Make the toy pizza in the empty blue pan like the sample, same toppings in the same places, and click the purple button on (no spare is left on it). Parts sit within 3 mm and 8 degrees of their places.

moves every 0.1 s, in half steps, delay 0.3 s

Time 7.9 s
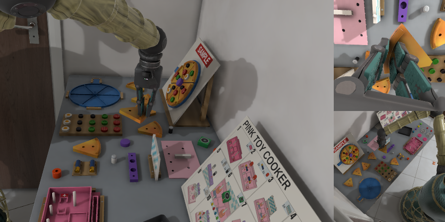C530 R496628480500600500401500512013e447520382

R458500599503510501500
R456502600503508501500
R458498599502508499500e496490587
R456498600500508500500e496494587
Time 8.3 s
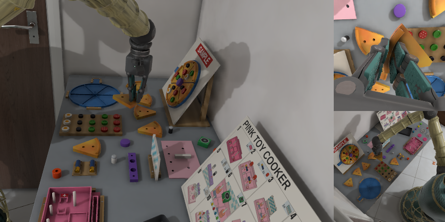C530 R487628502499600500402499519013e449516402

R457500597500508500500e494498588
R457502597502508499500
R457510597503508501500
R461520594501508502500
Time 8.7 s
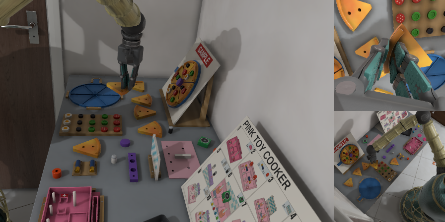C530 R478628524499600500403499525013e449513422

R465546582502506499500e497524585
R469570568502506499500e504536578
R480582548502506499500e508540567
R489582531502506499500e511538553
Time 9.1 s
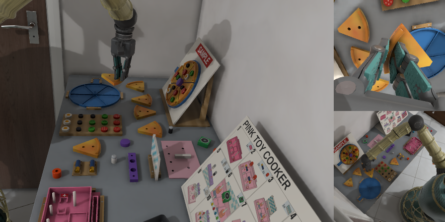C530 R469630545498600500405498531013e446514443

R493568517e510532537
R494548508500502500500
R499524503500502500500
hold
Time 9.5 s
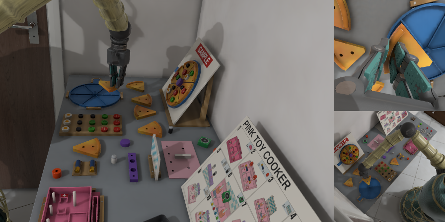C530 R464647557498600500406498535013e448522459

hold
hold
hold
hold
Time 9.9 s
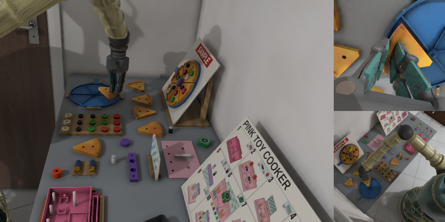C530 R463654559498600500407498536013e448525462

R499500498
R499502498
hold
hold
hold
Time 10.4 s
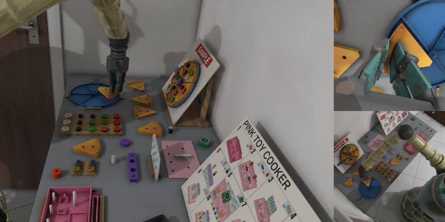C530 R463654558498600500407498536013e448525462

R498512492497500490500
R494526487495498485500
R492522494496498489500
R496512499
R498508501
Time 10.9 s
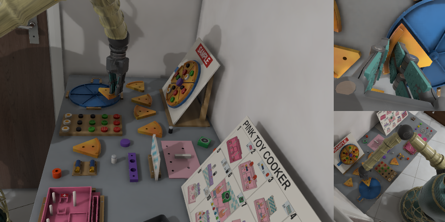C530 R463655557501600500407501536013e447524464

R496506501501500502500
R498504501502500506500
R500506500502500508500
R502508499502500508500
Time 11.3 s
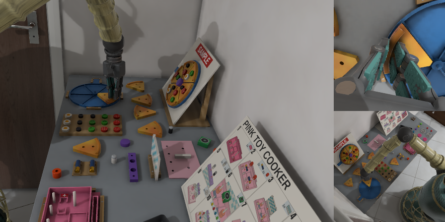C530 R462659557506600498407506535013e444523468

R500508500
R500504500501500502500
hold
hold
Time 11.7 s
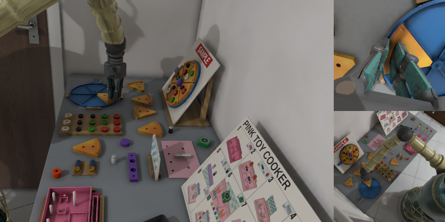C530 R462660557501600499407501535013e447526466

R499498498500500500510
R500496500500500500506
R500496500
hold
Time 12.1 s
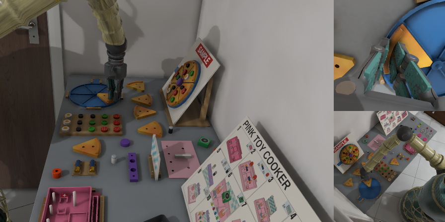C530 R462661557500600500407500535013e448526465

hold
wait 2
R503480501500498500504
R509462501500496500500e502490480
R536460508500488500500e516506476
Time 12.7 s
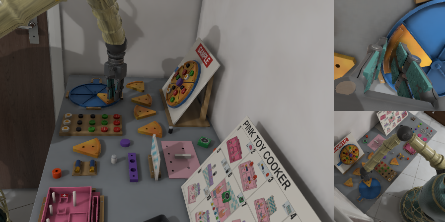C530 R462660557500600500407500535019e448526465

R563472514500476500500e526526481
R579486519500470500500e532542488
R582496520500468500500
R581502518500468500500
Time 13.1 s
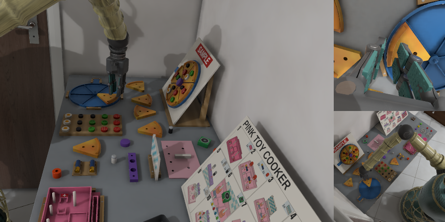C530 R465654557500600500405500531023e449526461

R581506518502468499500
R577512518502470499500
R570518516500474500500e522556510
R554520512499480498500e518548509
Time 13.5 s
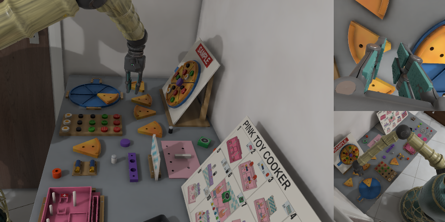C530 R483652561500600499400500507023e456536460

R537518509501488497500e511530507
R516508505
R503502501
hold
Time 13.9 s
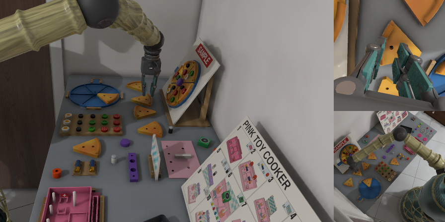C530 R499655564499600499401499488023e461548462

hold
R498514501
R498528501
R498528501
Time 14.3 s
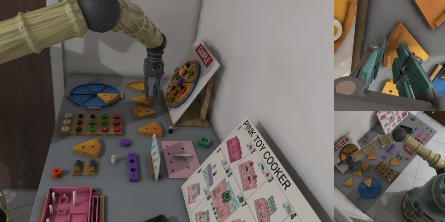C530 R501657565500600500401500486023e461549463

R500516500
R500506500
R500506500499500498487
hold
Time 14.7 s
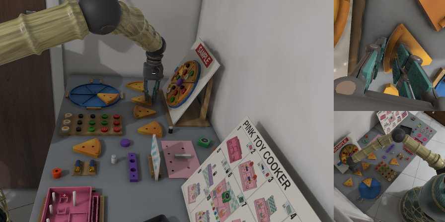C530 R501661565500600500401500486023e462551464

hold
hold
hold
R500506500502500499496
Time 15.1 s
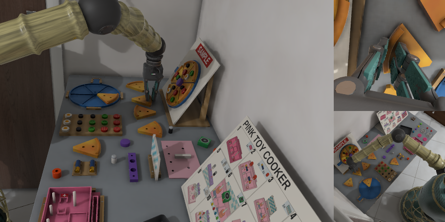C530 R501661565501600500401501486014e462551464

hold
hold
R500482500
R494458502501498502500
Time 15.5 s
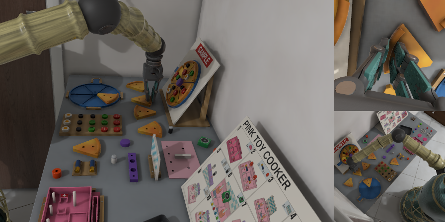C530 R501661565501600500401501486013e462551464

R470442512499490503500
R440446523498480501500e486470502
R418466532498472501500
R405486538499466503500
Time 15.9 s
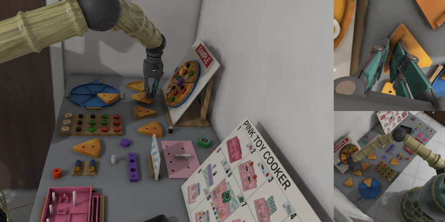C530 R500656565500600500401500484013e461549463

R399498540499464503500
R399502540501464502500e484494528
R405508536501466502500e488504529
R414514533499470503500
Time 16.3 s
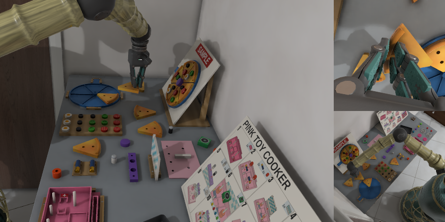C530 R481650573500600499407500462013e457543466

R435518527499480503500
R455518518501488502500
R479510507501494502500
R494502502
